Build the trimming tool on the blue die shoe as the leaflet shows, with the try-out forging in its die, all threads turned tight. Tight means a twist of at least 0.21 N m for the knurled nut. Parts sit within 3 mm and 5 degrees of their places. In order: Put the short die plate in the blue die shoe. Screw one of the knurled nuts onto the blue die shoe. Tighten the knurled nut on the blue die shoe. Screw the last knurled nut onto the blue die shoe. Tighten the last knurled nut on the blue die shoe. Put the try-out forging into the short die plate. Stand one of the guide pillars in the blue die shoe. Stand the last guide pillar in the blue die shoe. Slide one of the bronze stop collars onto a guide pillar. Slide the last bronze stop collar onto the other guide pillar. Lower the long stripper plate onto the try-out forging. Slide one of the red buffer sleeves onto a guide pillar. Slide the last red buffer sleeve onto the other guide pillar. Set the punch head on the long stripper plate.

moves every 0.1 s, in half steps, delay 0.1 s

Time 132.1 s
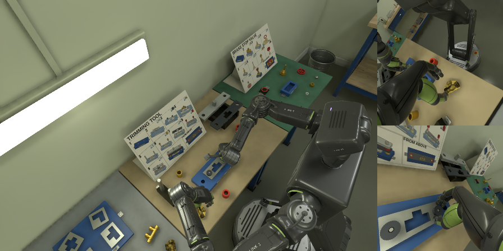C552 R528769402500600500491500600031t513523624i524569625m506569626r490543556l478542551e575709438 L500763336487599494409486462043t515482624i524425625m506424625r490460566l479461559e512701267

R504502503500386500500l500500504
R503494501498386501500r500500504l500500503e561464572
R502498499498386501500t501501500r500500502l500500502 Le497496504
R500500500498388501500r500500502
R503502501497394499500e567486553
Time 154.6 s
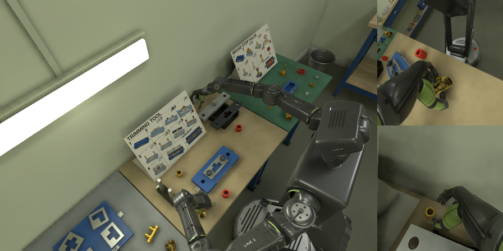C552 R495766496473592472427499568046t515516624i524577625m506577625r490540566l479539560e595716460 L499786338486599495408485462030t516484607i516422607m506457574r490460566l479461560e510708271

hold
L503494501
Li500501500
hold
hold
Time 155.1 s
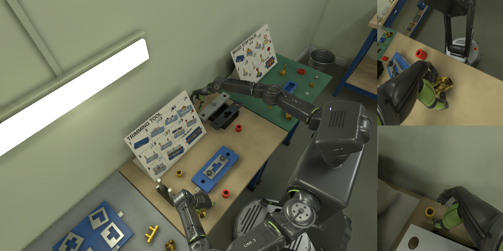C552 R495766496473592472427499568046t515516624i524577625m506577625r490540566l479539560e595716460 L500785338486599495409485462030t516484607i516422607m506457574r490460566l479461560e510708270

Lt500496499i500505500
L502498499
Lt501494499i501505500
Lt500501500i500505500
Lt500501500i500505500
Lt500502500i501505500
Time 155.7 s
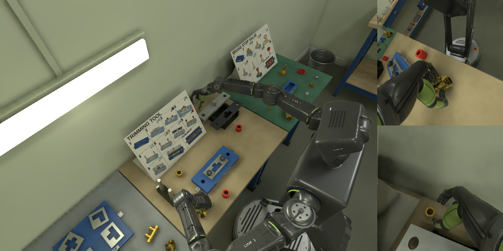C552 R495766496473592472427499568046t515516624i524577625m506577625r490540566l479539560e595716460 L499785338486599495408485462023t516481606i517429607m506457574r490460566l479461560e510708270

Lt500499500i500501500
Lt500496499i500502499m500500498r500500498l500500498
Lt501493499i501504498m500500497r500500497l501500497
Li501506498m500500497
L503492501t500494498i501508497m500500497r500500497l501499497
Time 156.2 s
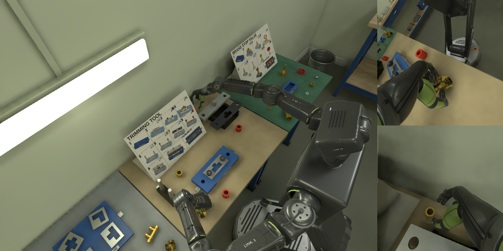C552 R495766496473592472427499568046t515516624i524577625m506577625r490540566l479539560e595716460 L499785338486599495409485462022t517480607i517430608m506456572r490460564l479461557e510708270

L504482500t500494498m500500497r500500497
L506464506500488500500m500500497l500500498
L509448516500466500500i501507498m500500497r500500497l500500498
L513436532500448500500
L518434547500438500500i501508497m500500497r500500497l500499498
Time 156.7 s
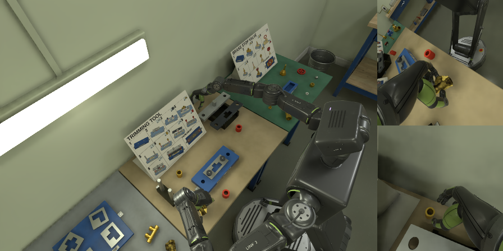C552 R495766496473592472427499568046t515516624i524577625m506577625r490540566l479539560e595716460 L500777340487599492416485447022t517479607i517430608m506456568r490460560l479460554e511707268

L524442557499434498500
L525458564499432498500m500500497r500499498l500499498e494482510
L526474565500432500500e490482519
L525482564502432499500e488484525
L526490561502432499500m500499499r499499499l500499499
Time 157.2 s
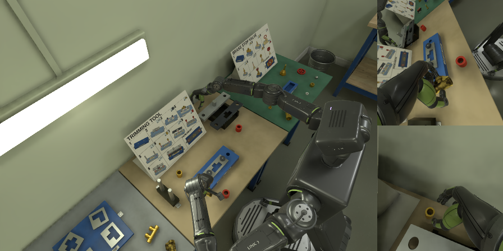C552 R495766496474592472427500568046t515516624i524577625m506577625r490540566l479539560e595716460 L507766358496599485468485406021t517479607i517430608m506456564r491459557l478459552e510701270

L527492563500432500500
L528496564500432500500
L524498562502432499500t499494497r500498499
L524502562502432499500
L527504567500432500500
